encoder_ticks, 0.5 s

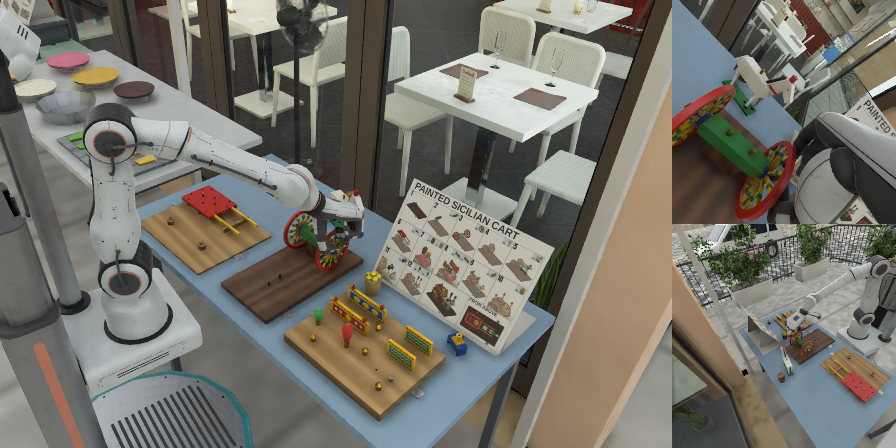R joints 23 -1 121 23 28 -66, 583 -159 85, 6 -17 -98, 99 16 3, 9, tips 24 45 155, 25 89 157, 9 61 103, -14 57 93, -31 56 82. Torso joints 386. Base. Camera -170 -1114 1048, 50 64 -59, 80 -59 3
2304,2039,3423,2309,2368,1301,9,24,45,155,25,89,157,9,61,103,-14,57,93,-31,56,82,386,0,0,2048

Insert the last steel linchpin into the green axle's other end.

2323,2018,3394,1954,2395,1666,10,24,44,155,25,89,157,9,62,105,-14,57,94,-30,55,84,386,0,0,2048
